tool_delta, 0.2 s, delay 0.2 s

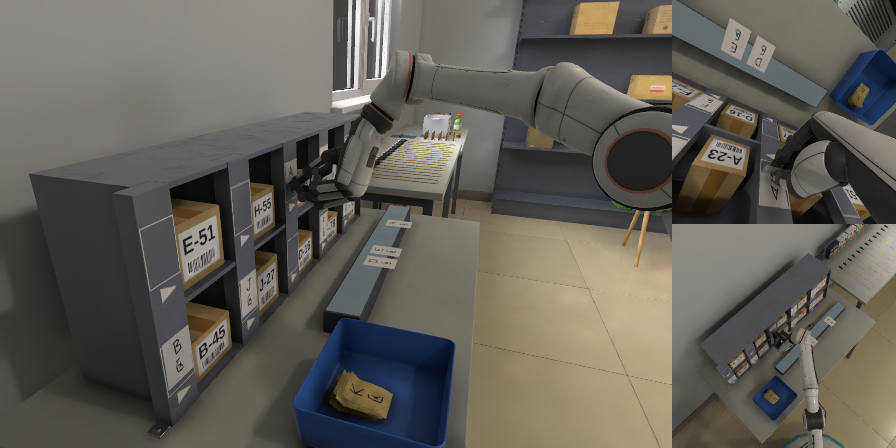R -66 226 810, -89 33 32, 19 90 -39, 0, tips 22 56 177, 34 73 178, 9 73 178, -14 57 92, -30 56 83. Base. Camera 485, 0 36 93, 100 -1 0

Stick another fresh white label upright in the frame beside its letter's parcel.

R500500500500500500500t500501500i500499500m500500500r500500500l500500500 B500500500
